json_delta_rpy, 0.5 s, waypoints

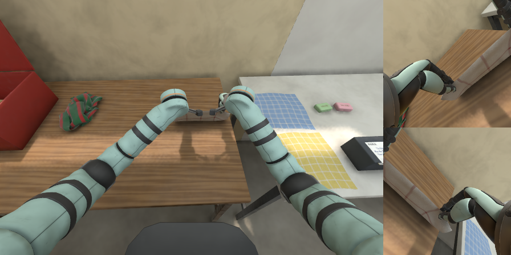R 599 -126 896, 15 1 -99, 99 5 15, 0, tips 12 29 105, 18 40 105, 3 40 106. L 589 45 896, 15 1 -99, -99 -6 -15, 0, tips 12 -29 106, 18 -39 105, 4 -40 106. Base. Head 0 46. Camera 132 0 1375, 61 0 -79, 0 -100 0

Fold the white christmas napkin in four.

{"right": {"position": {"x": -38.4, "y": -2.7, "z": -27.5}, "rotation": {"roll": 0.0, "pitch": -5.3, "yaw": 0.0}, "thumb": {"thumb_x": 4.2, "thumb_y": 29.5, "thumb_z": -14.0}, "index": {"index_x": -2.8, "index_y": -17.7, "index_z": -9.3}, "middle": {"middle_x": 1.6, "middle_y": -10.6, "middle_z": -6.0}}, "left": {"position": {"x": -37.8, "y": -1.9, "z": -26.8}, "rotation": {"roll": 0.4, "pitch": -5.1, "yaw": 0.0}, "thumb": {"thumb_x": 4.0, "thumb_y": -32.7, "thumb_z": -14.9}, "index": {"index_x": -2.7, "index_y": 18.0, "index_z": -9.6}, "middle": {"middle_x": 0.7, "middle_y": 10.8, "middle_z": -6.2}}, "base": {"forward": 0.3, "left": -0.6, "turn_left": 0.0}}
